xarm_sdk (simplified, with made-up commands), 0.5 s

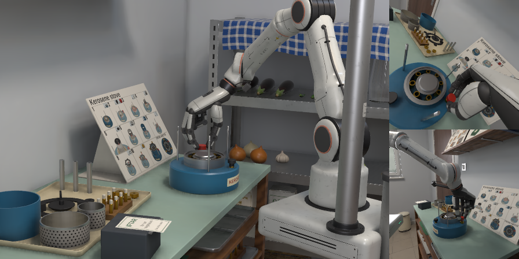R 620 -64 116, 1 1 -100, 61 79 2, 22, tips 21 45 176, 33 89 178, 9 88 178, -14 61 79, -31 60 72. Base. Camera -789 1433 607, 68 -70 -21, -72 -70 2
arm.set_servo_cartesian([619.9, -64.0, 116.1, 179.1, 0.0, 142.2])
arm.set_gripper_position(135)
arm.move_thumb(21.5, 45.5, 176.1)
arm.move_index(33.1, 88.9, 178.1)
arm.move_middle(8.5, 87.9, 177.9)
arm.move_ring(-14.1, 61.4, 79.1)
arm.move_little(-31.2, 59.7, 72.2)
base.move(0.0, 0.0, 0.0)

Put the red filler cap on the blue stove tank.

arm.set_servo_cartesian([621.3, -61.1, 108.1, 180.3, 0.1, 142.2])
arm.set_gripper_position(44)
arm.move_thumb(22.0, 55.5, 173.4)
arm.move_index(32.1, 82.9, 176.3)
arm.move_middle(8.4, 83.4, 176.2)
arm.move_ring(-14.3, 61.9, 78.7)
arm.move_little(-30.7, 59.7, 72.3)
base.move(0.1, -0.1, 0.0)
